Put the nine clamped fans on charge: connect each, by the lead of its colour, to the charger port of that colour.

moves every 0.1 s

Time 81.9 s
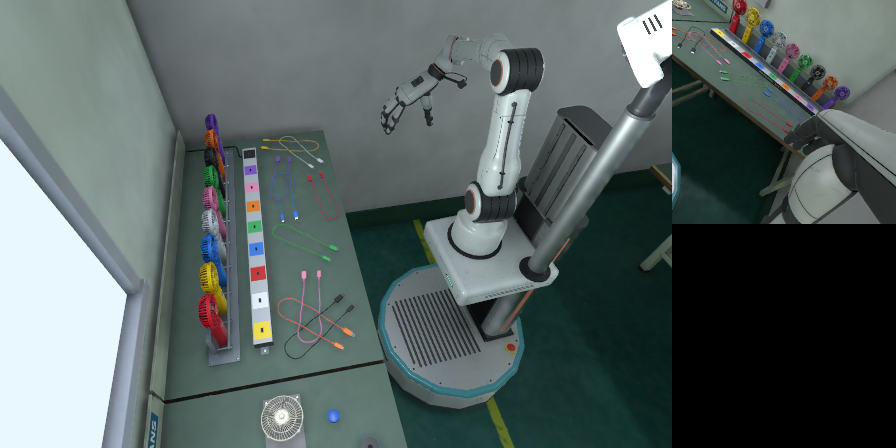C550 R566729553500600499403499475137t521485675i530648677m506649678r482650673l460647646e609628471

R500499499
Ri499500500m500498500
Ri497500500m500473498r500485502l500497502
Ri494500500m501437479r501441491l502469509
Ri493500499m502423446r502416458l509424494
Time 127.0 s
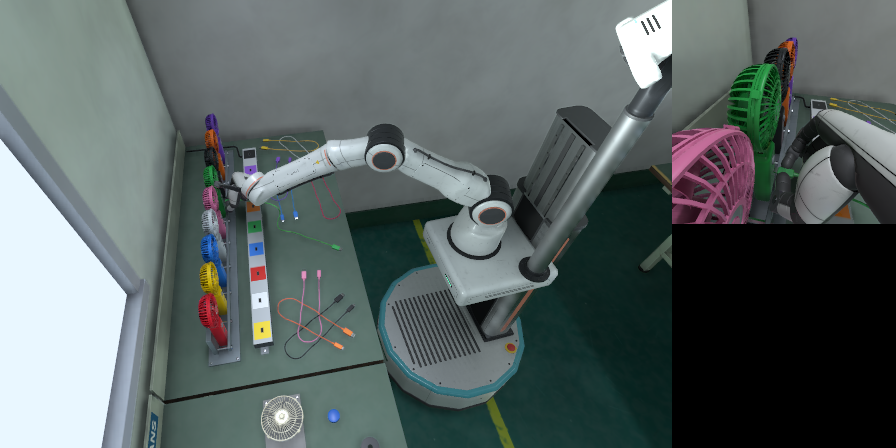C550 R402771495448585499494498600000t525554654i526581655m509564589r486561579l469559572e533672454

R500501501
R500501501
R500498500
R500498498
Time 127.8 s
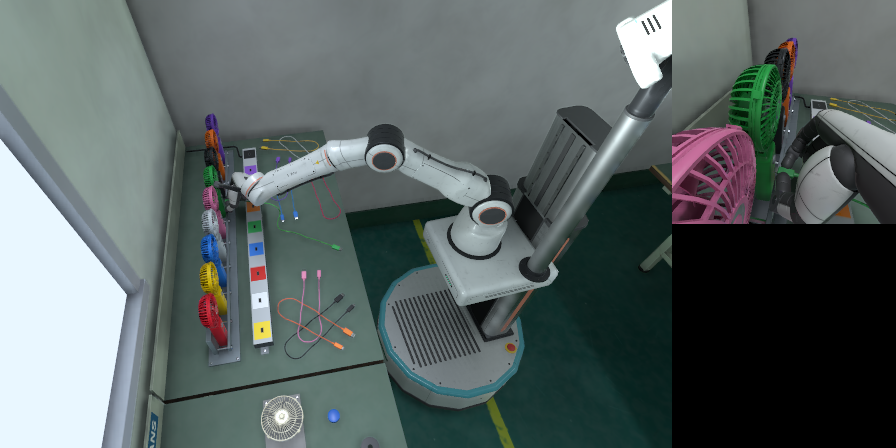C550 R402771494448585499495498600000t525554654i526581655m509564589r486561579l469559572e533672454

R498499500
hold
hold
hold
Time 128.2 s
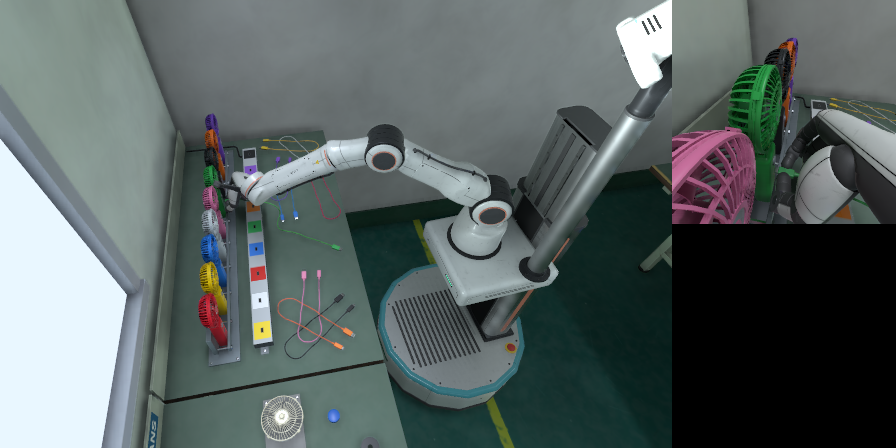C550 R401771495448585499494498600000t525554654i526581655m509564589r486561579l469559572e533672454

R500499498
R501499498
R501499498496500499500
R501499498493500498500
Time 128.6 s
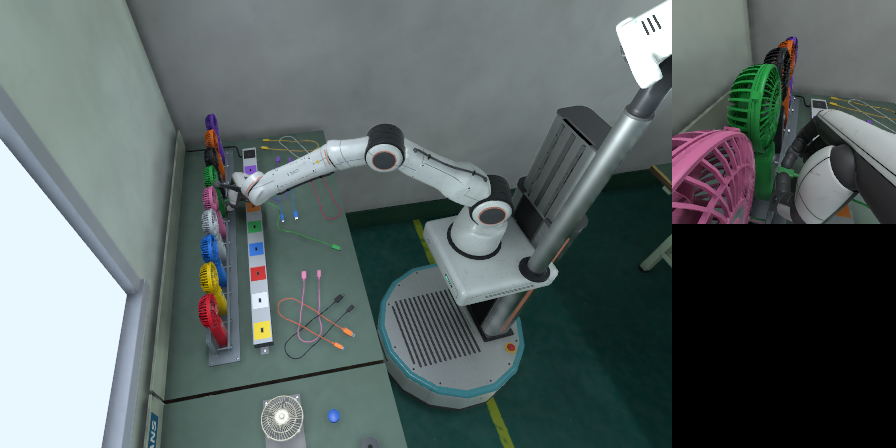C550 R402771494448586497495501600000t525554654i526581655m509564589r486561579l469559572e533672454

R500499500501499500500
R500499501510499502500
R499499499503500501500
R499499498493500499500
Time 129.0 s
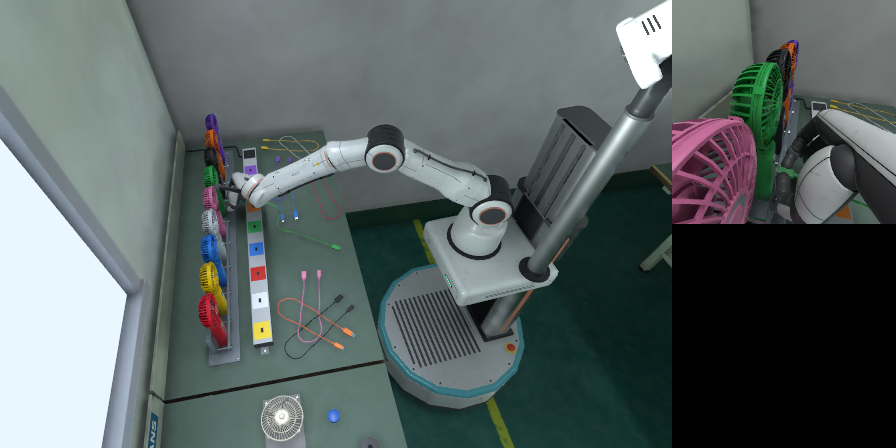C550 R402771494448585499494498600000t525554653i526581655m509564589r486561579l469559572e533672454

R499498499495500499500
R498498499502500500500
R497498498504500501500
R497498498503500501500
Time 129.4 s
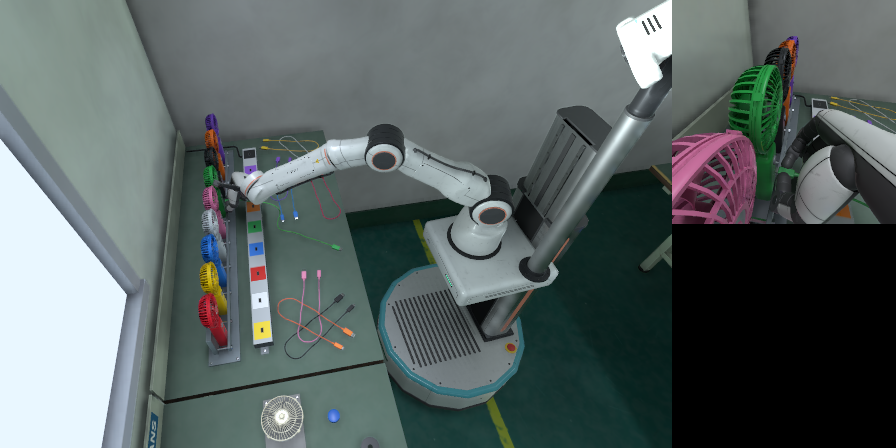C550 R401771494448585498494499600000t525554653i526581655m509564589r486561579l469559572e533672454

R497498498
hold
hold
R496498498t504517492i503483492
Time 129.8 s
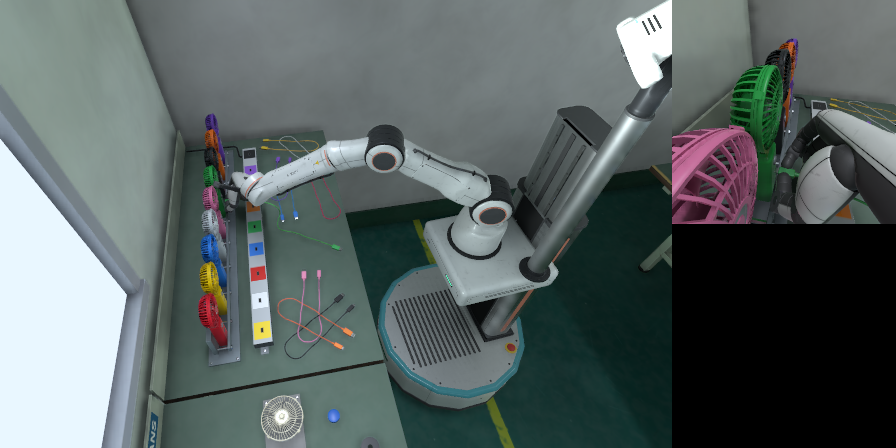C550 R401771494448585499494498600000t524554653i526581655m509564589r486561579l469559572e533673454

R495498497t504518491i504482491
R494498497
R494498497i502482490
Rt504518491i494485492
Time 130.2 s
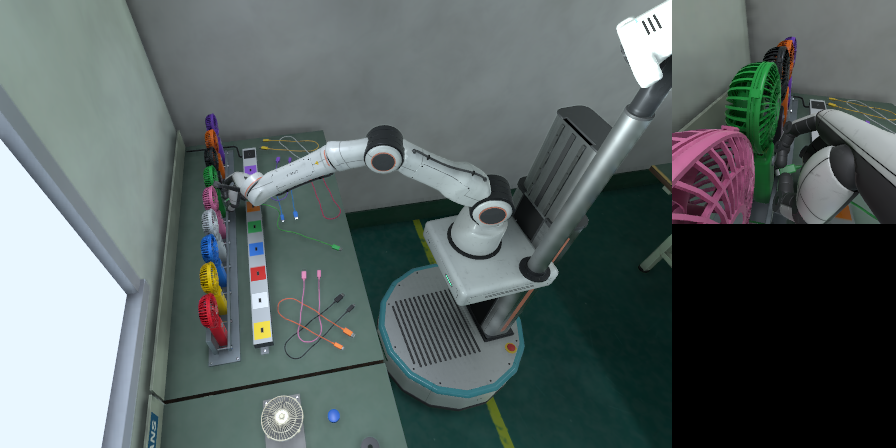C550 R402772496448586499496498600000t521555653i537577654m509564589r486561579l469559572e533673454

Ri492488494
hold
Ri500483491
R497501498
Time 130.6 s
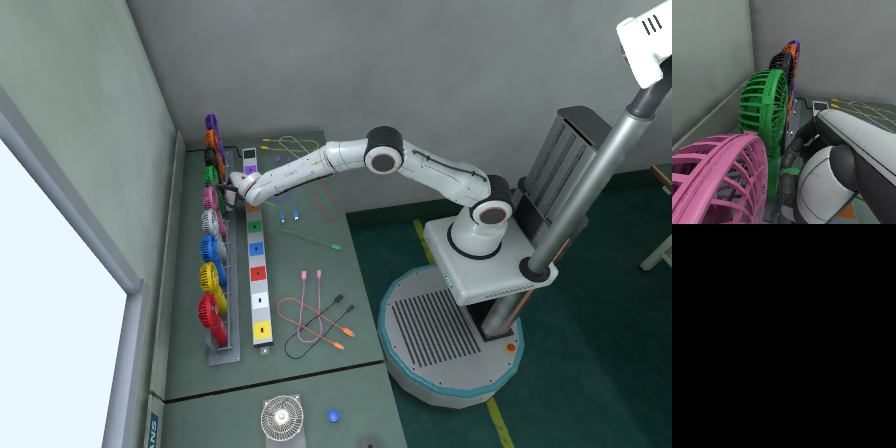C550 R400770494448585499495498600000t520555652i526581656m509564589r486561579l469559572e532673453

hold
hold
R500502499t507517493i503483491
R502502500t507514495i503486493
